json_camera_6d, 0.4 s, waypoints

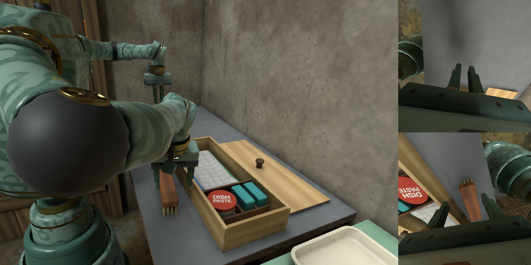R -67 131 598, -8 82 57, -98 4 -20, 72. L -185 -147 1040, -3 92 39, 92 -13 37, 16. Base. Camera 1263, 3 -92 -39
{"right": {"position": [-0.067, 0.131, 0.598], "rotation": [0.182, 0.577, -0.796, -0.980, 0.039, -0.196], "gripper": 0.072}, "left": {"position": [-0.185, -0.147, 1.040], "rotation": [-0.387, -0.367, 0.846, 0.922, -0.128, 0.366], "gripper": 0.016}, "base": [0.000, 0.000, 0.000]}

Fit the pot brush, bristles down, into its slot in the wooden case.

{"right": {"position": [-0.072, 0.131, 0.599], "rotation": [0.232, 0.584, -0.778, -0.968, 0.065, -0.241], "gripper": 0.072}, "left": {"position": [-0.184, -0.147, 1.040], "rotation": [-0.387, -0.367, 0.846, 0.922, -0.128, 0.366], "gripper": 0.016}, "base": [0.000, 0.000, -0.001]}
